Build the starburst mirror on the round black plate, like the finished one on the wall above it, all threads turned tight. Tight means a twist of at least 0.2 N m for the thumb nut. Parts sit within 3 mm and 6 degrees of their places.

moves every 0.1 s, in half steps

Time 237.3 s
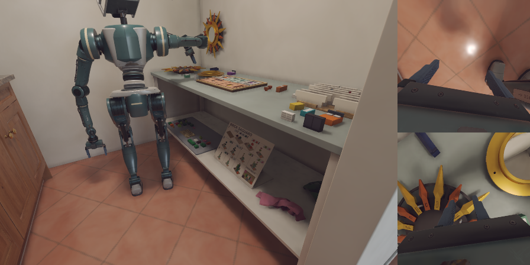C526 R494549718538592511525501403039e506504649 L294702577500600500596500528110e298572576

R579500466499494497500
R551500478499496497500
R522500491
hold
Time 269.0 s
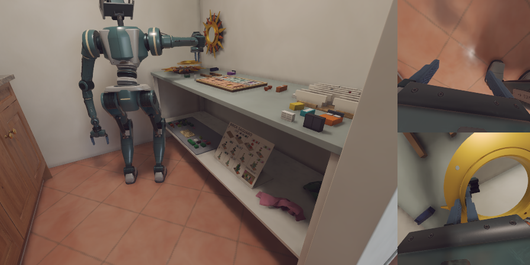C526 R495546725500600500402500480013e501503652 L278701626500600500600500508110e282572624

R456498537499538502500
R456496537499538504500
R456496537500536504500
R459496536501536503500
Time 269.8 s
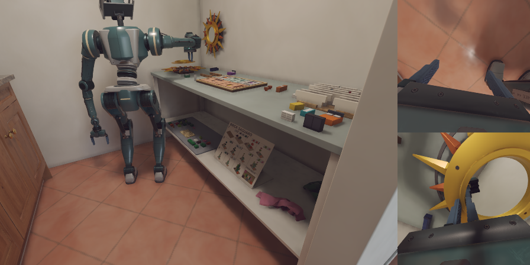C526 R480547739501600499404501527013e494505667 L278702626500600500600500508110e282572625

hold
R500496500501500503500
hold
hold
R498502499501500503500
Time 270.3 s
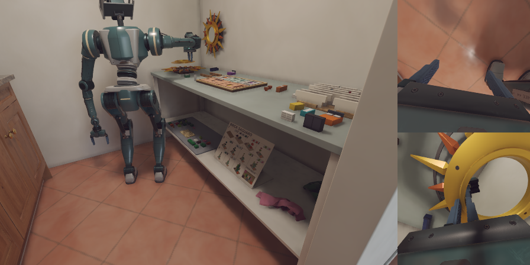C526 R480547739500600500404500528013e494505667 L278702626500600500600500508110e282572624

R499508497502500505500
R499518497502502505500
R499526497
R498532499
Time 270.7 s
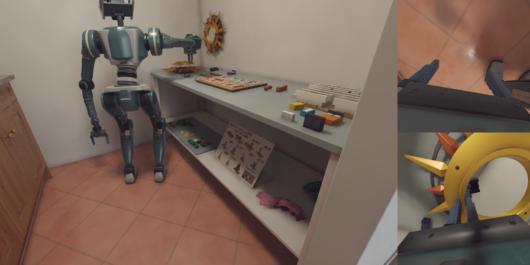C526 R480552739499600501404499529013e495506666 L278702626500600500600500508110e282572624

R500532500
R500524500
R498514499
R498506499
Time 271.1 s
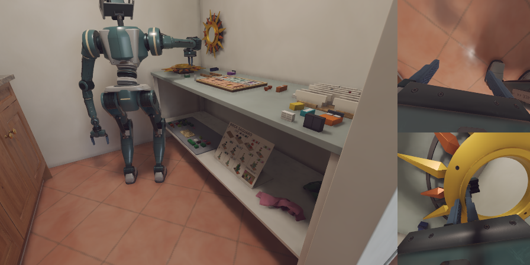C526 R480557739499600500404499529013e495508665 L278702626500600500600500508110e282572624

hold
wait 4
R497494501
hold
hold
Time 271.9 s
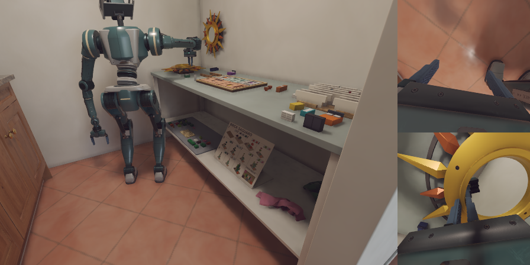C526 R480557739499600501404499529013e495508665 L278702626500600500600500508110e282572624

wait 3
R498498499
R497498501499498502500
R499500502
R500502500
R501504498
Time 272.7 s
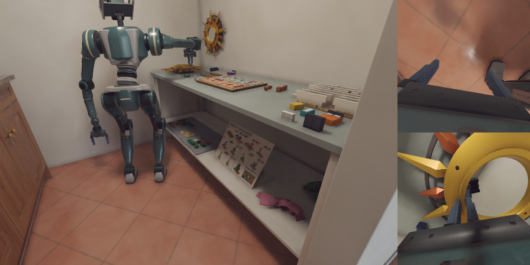C526 R480557739499600500404499528013e494508666 L278702626500600500600500508110e282572624

R498504499
R498504499
R498504499
R500504500
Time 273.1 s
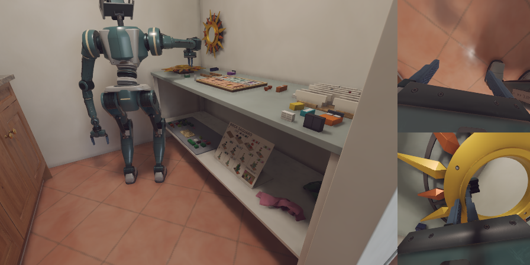C526 R480559739499600500404499528013e494508666 L278702626500600500600500508110e282572624

R500504500
R500504500
R498504499
R498502499
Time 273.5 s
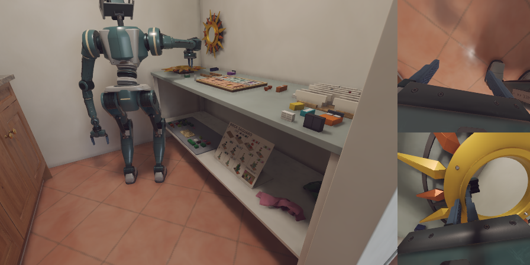C526 R480560739499600500404499528013e494509666 L278702626500600500600500508110e282572624

hold
hold
R500502500502500501512
hold
hold
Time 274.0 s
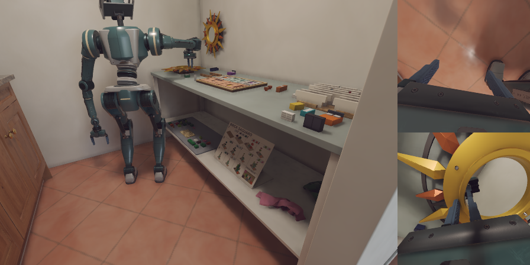C526 R480560739500600500404500528024e494509666 L278702626500600500600500508110e282572624

hold
hold
hold
R503488499
R503474499
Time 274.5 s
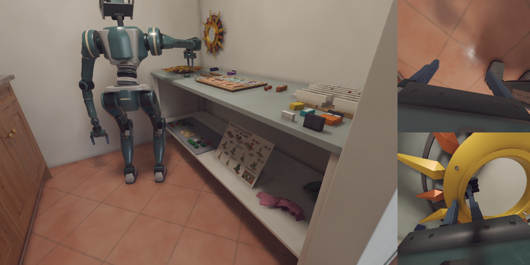C526 R480560739499600500404499528025e495509666 L278702626500600500600500508110e282572624

R500454500500498500500
R506446500498494499517
R528458500500476500500
R553482496500456500500
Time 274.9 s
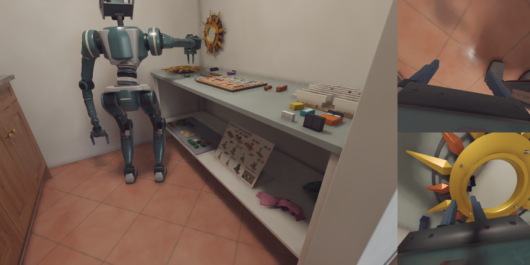C526 R482550739499600500402499521037e495506666 L278702626500600500600500508110e282572624

R581496494501434498500
R599500492501420498500
R605500493501414498500
R597500492501418498500
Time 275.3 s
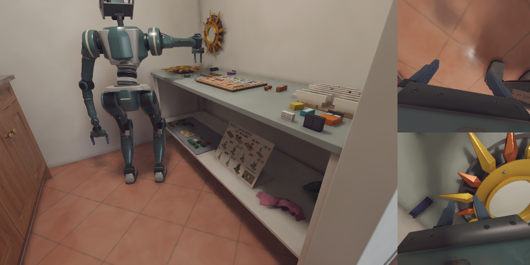C526 R501550737499600500405499469042e496505663 L278702626500600500600500508110e282572624

R572500495501436498500
R548500497499458497500
R524500498499480497500
hold
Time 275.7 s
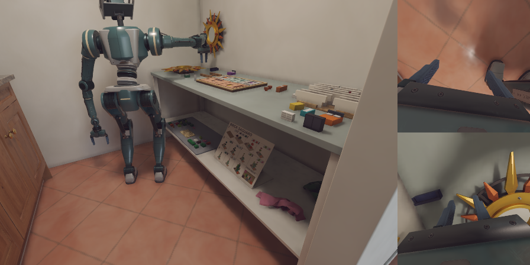C526 R512550736500600499421500439042e496504664 L278702626500600500600500508110e282572624

hold
hold
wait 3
R499502502
hold
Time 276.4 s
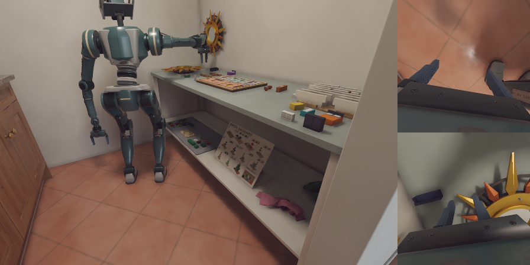C526 R512550736500600499421500439042e496504664 L278702626500600500600500508110e282572624

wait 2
B499500499
B495497491
B487492476
R503500497 B476487459
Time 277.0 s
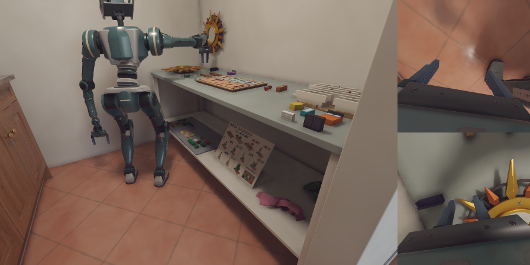C526 R517550731501600499419500441042e499505659 L280702627500600500600500505110e284572625

B467483445
B461480435
B458479430
B458479429
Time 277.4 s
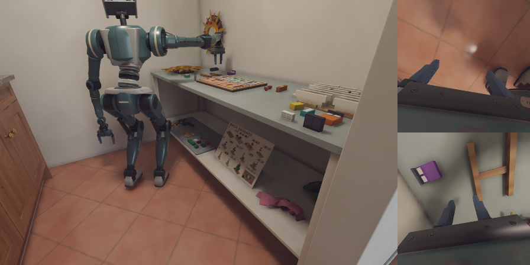C526 R546550687500600499410500457042e514504620 L293702628500600500599500487110e297572626

B461481434
B467483443
R497500501500498500500 B475487456
B484491472
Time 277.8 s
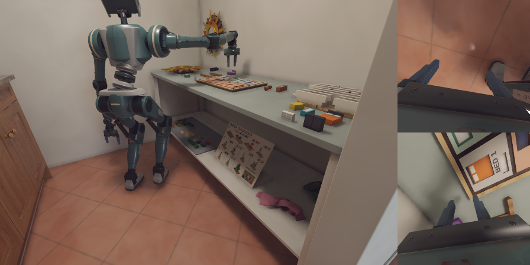C526 R564550642500600500404500473042e522505582 L306701627500600500596500471110e309572624

R499500504 B493496488
B497496492
B496491484
B492483471
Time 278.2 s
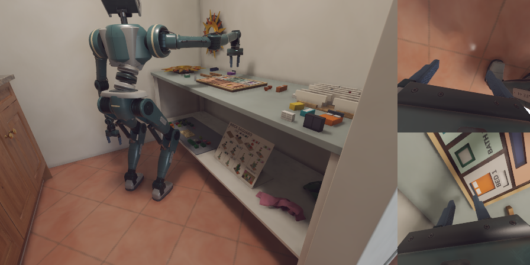C526 R568550633500600499403500476042e524505573 L309702627500600500594500467110e312572624

B488476460
B485471452
B483467446
B482465442
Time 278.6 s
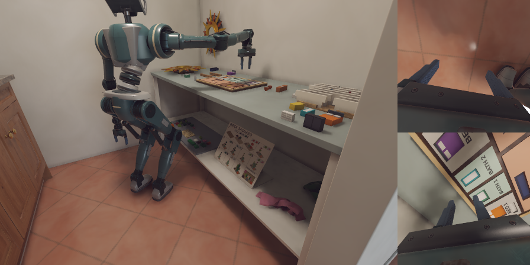C526 R583550599500600499401500489042e531505546 L326702628500600500589500455110e328572624

B481465442
B482467444
B484470448
B486474455
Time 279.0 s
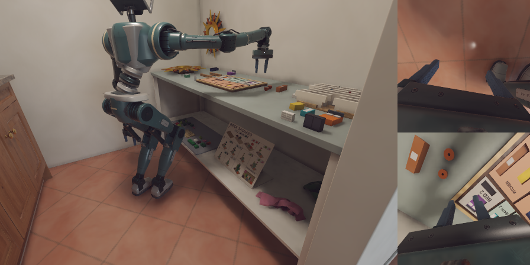C526 R595550554500600500400500506042e535504511 L346701625500600500581500441110e348572621

B489480465
B493486475
B497493487
hold
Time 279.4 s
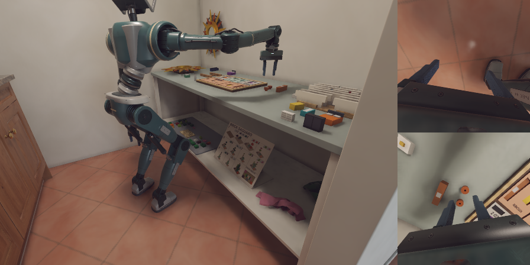C526 R598550532500600500401500514042e535505494 L356701623500600500576500434110e357572619

hold
hold
R501500498
hold
hold
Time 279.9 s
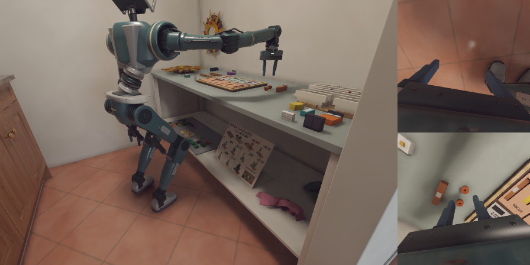C526 R598550533500600499401500513042e535505494 L355702623500600500576500435110e357572619

R500502500
R498510499
R496520500
R494540500
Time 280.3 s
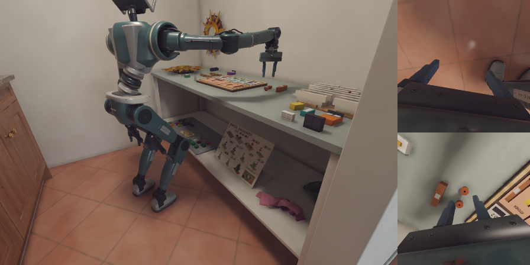C526 R597553533500600499401500513042e535505494 L355702623500600500576500435110e357572619

R494556498502502501500
R497566497
R498564499
R499550502
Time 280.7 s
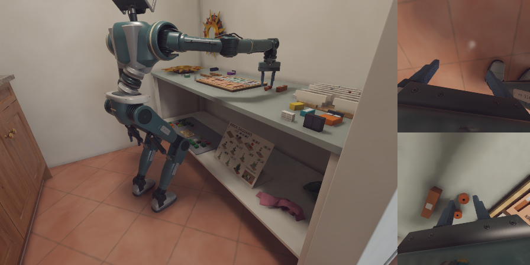C526 R597566533499600500401499514042e534509492 L355702623500600500576500435110e357572619

R500530500
R500512500
R500504500
hold
R500500500500500500472
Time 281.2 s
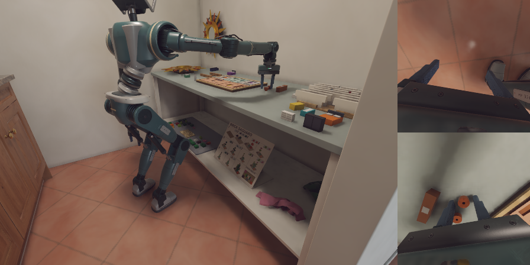C526 R597569533500600500401500514042e534510493 L355702623500600500576500435110e357572619

hold
hold
hold
hold
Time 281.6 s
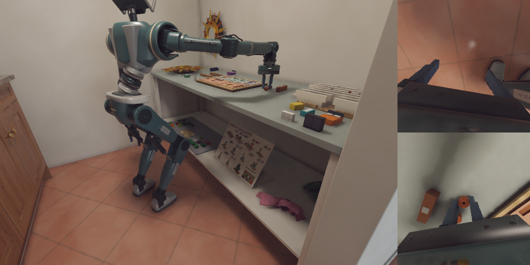C526 R597569533500600500401500514025e534510493 L355702623500600500576500435110e357572619

hold
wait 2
R500484500
R500466500
R500436500
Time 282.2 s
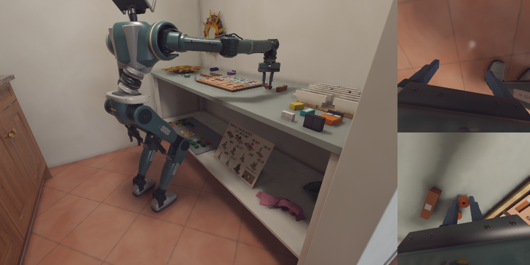C526 R597564533500600500401500514025e534509492 L355702623500600500576500435110e357572619

R499416502500498500500
R497412507498492499500
R490426522498480499500
R475454550500454500500
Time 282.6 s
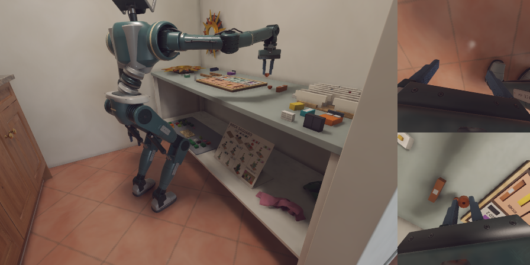C526 R596548536500600500400500504025e535505493 L355702623500600500576500435110e357572619

R458478578500428500500
R446494599500408500500
R442498609500398500500
R439500612500394500500
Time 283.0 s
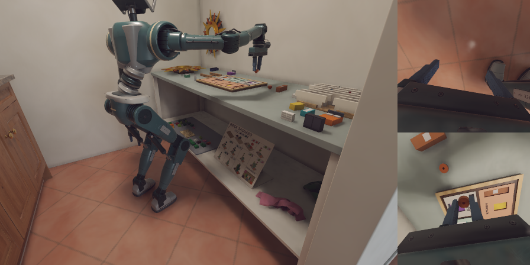C526 R585546557500600500420500441025e536505500 L355702623500600500576500435110e357572619

R439500612500394500500
R441500612500394500500
R441500612500396500500
R441500610500396500500
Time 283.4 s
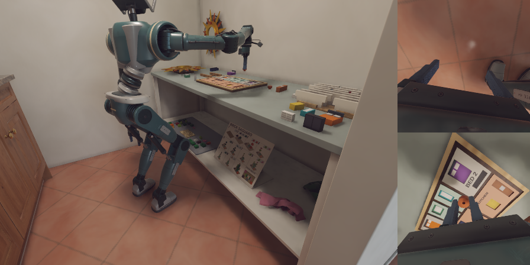C526 R572546580500600500483500401025e538506514 L355702623500600500576500435110e357572619

R441500610500394500500e496492578
R442500609503396499500
R445498601503404499500
R459500574500428500500
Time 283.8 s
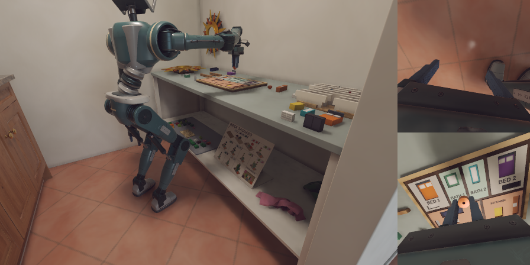C526 R561546602500600500552500415025e536504530 L355702623500600500576500435110e357572619

R475500548500454500500
R487500523500476500500
hold
hold
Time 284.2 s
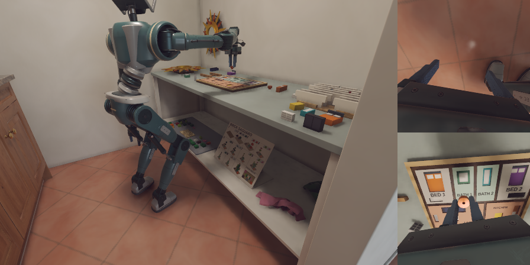C526 R558546606500600500565500424025e535504537 L355702623500600500576500435110e357572619

hold
B501502504
B503508514
B505516528
B507524541
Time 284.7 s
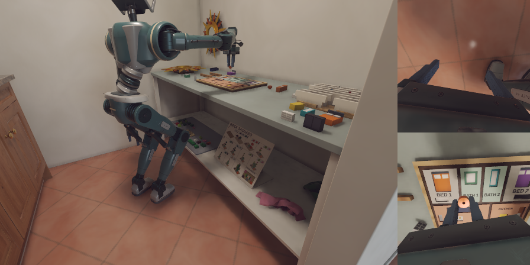C526 R555546615500600500567501426025e534504544 L351701624500600500578500438110e352572620

B509529551
B510532556
B510533557
B510530552
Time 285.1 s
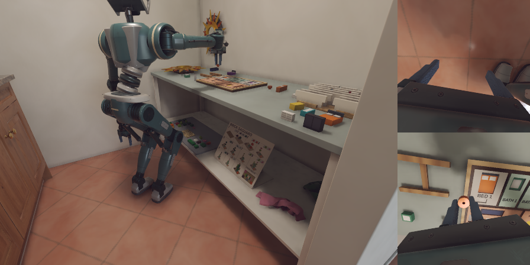C526 R534546648500600500578500437025e524504575 L331702625500600500587500451110e333572621

B508525544
R503500499 B506518533
B503510519
B503505510
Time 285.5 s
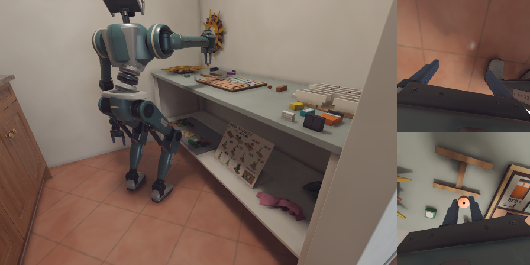C526 R518546668500600500584500446025e516504594 L319702624500600500591500460110e321572621

B508506517
B517512534
B525519551
B530524562
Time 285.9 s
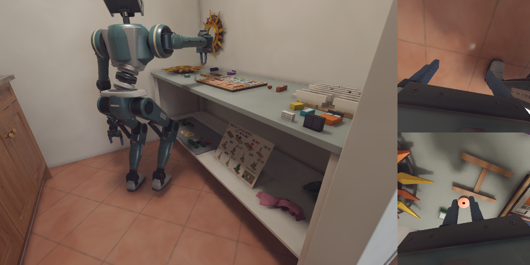C526 R507546685500600500588500453025e511504612 L312701625500600500595500468110e315572622

B531526565
B529524561
B524520551
B516513535
